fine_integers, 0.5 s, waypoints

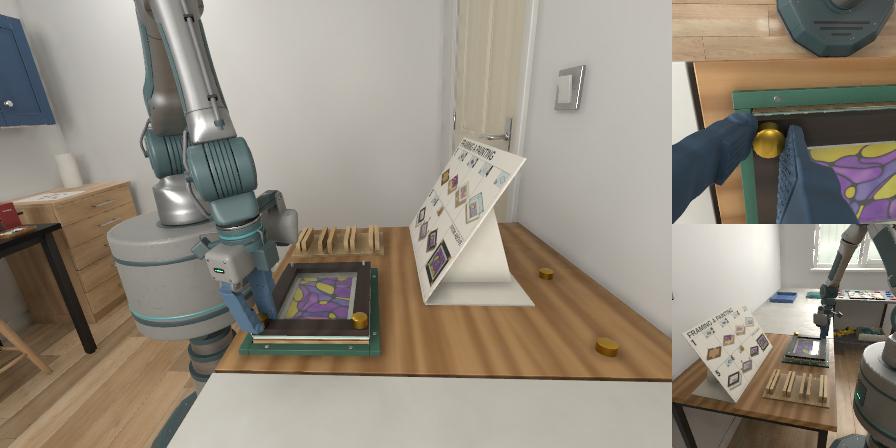R 325 -319 49, 4 12 -99, 30 95 12, 24. Base. Camera 519 -758 352, -13 94 -32, 99 11 -8
32477,-31906,4930,4804,30788,1892,2363,0,0,0

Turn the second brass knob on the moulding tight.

33227,-32902,4993,20168,22826,1483,0,3,-1,-1
